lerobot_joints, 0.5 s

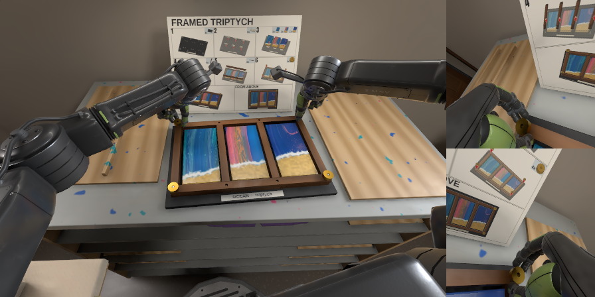R joints 109 62 -122 102 -123 69 -92, 528 -399 54, -1 0 -100, 78 -63 0, 22, tips 15 28 124, 24 65 125, 6 65 125, -10 40 66, -21 39 59. L joints 81 -2 -83 63 41 -97 97, 599 -19 55, 1 0 -100, -81 -59 -1, 23, tips 15 -28 124, 23 -66 125, 7 -67 125, -10 -40 66, -21 -39 59. Torso joints 381. Base. Head -16 50. Camera 97 -24 495, 62 -17 -77, -27 -96 0
{"right_j1.pos": 108.7, "right_j2.pos": 62.3, "right_j3.pos": -121.5, "right_j4.pos": 101.7, "right_j5.pos": -123.1, "right_j6.pos": 68.7, "right_j7.pos": -92.2, "right_grip.pos": 23, "right_thumb_x.pos": 15.1, "right_thumb_y.pos": 28.1, "right_thumb_z.pos": 124.1, "right_index_x.pos": 23.5, "right_index_y.pos": 65.2, "right_index_z.pos": 125.4, "right_middle_x.pos": 6.3, "right_middle_y.pos": 65.4, "right_middle_z.pos": 125.3, "right_ring_x.pos": -9.7, "right_ring_y.pos": 39.8, "right_ring_z.pos": 65.7, "right_little_x.pos": -21.2, "right_little_y.pos": 39.1, "right_little_z.pos": 59.4, "left_j1.pos": 80.9, "left_j2.pos": -1.8, "left_j3.pos": -82.6, "left_j4.pos": 62.9, "left_j5.pos": 41.0, "left_j6.pos": -97.3, "left_j7.pos": 96.6, "left_grip.pos": 24, "left_thumb_x.pos": 15.1, "left_thumb_y.pos": -27.9, "left_thumb_z.pos": 124.0, "left_index_x.pos": 23.5, "left_index_y.pos": -65.7, "left_index_z.pos": 125.4, "left_middle_x.pos": 6.6, "left_middle_y.pos": -66.8, "left_middle_z.pos": 125.0, "left_ring_x.pos": -9.7, "left_ring_y.pos": -40.4, "left_ring_z.pos": 65.8, "left_little_x.pos": -21.1, "left_little_y.pos": -39.2, "left_little_z.pos": 59.3, "t1.pos": 380.6, "forward.pos": 0.0, "left.pos": 0.0, "turn_left.pos": 0.0, "pan.pos": -15.6, "tilt.pos": 49.9}

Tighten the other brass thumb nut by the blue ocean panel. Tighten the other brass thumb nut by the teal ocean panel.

{"right_j1.pos": 105.4, "right_j2.pos": 50.3, "right_j3.pos": -119.7, "right_j4.pos": 91.0, "right_j5.pos": -114.0, "right_j6.pos": 88.4, "right_j7.pos": -62.2, "right_grip.pos": 4, "right_thumb_x.pos": 16.2, "right_thumb_y.pos": 39.8, "right_thumb_z.pos": 121.1, "right_index_x.pos": 22.8, "right_index_y.pos": 58.4, "right_index_z.pos": 123.4, "right_middle_x.pos": 6.4, "right_middle_y.pos": 58.3, "right_middle_z.pos": 122.8, "right_ring_x.pos": -9.7, "right_ring_y.pos": 40.3, "right_ring_z.pos": 63.2, "right_little_x.pos": -20.8, "right_little_y.pos": 39.1, "right_little_z.pos": 57.0, "left_j1.pos": 82.2, "left_j2.pos": 11.1, "left_j3.pos": -85.7, "left_j4.pos": 77.3, "left_j5.pos": 47.2, "left_j6.pos": -76.0, "left_j7.pos": 69.4, "left_grip.pos": 4, "left_thumb_x.pos": 15.4, "left_thumb_y.pos": -37.5, "left_thumb_z.pos": 122.6, "left_index_x.pos": 22.8, "left_index_y.pos": -57.6, "left_index_z.pos": 124.5, "left_middle_x.pos": 6.2, "left_middle_y.pos": -60.4, "left_middle_z.pos": 124.0, "left_ring_x.pos": -9.7, "left_ring_y.pos": -40.4, "left_ring_z.pos": 63.8, "left_little_x.pos": -21.0, "left_little_y.pos": -39.3, "left_little_z.pos": 57.3, "t1.pos": 381.3, "forward.pos": 0.0, "left.pos": -0.1, "turn_left.pos": 0.0, "pan.pos": -15.4, "tilt.pos": 49.9}
